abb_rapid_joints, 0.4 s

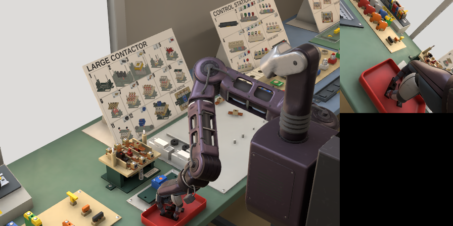R joints 106 -7 -115 129 54 -81 131, 320 119 20, 0 -1 -100, 97 26 0, 16, tips 12 20 105, 13 59 106, 6 38 55, -9 35 49, -19 35 44. Torso joints 606. Base. Camera -394 896 979, 58 -63 -52, -74 -67 -1
MoveAbsJ [106.2,-7.3,-115.1,129.3,53.8,-80.8,130.5], vmax, fine, tool0;
g_MoveTo 16.4;
Set_thumb [12.4,19.6,104.6];
Set_index [12.6,59.5,105.5];
Set_middle [5.7,37.7,54.9];
Set_ring [-8.9,35.4,48.6];
Set_little [-18.5,34.7,44.1];
Set_torso [606.2];
Set_base [0.0,0.0,0.0];

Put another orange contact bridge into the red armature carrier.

MoveAbsJ [107.5,-6.5,-113.5,129.8,55.6,-80.8,129.6], vmax, fine, tool0;
g_MoveTo 18.3;
Set_thumb [12.5,17.5,104.6];
Set_index [12.6,61.1,105.4];
Set_middle [5.7,36.7,62.2];
Set_ring [-8.8,33.6,55.1];
Set_little [-18.6,34.1,48.4];
Set_base [0.2,0.1,0.0];
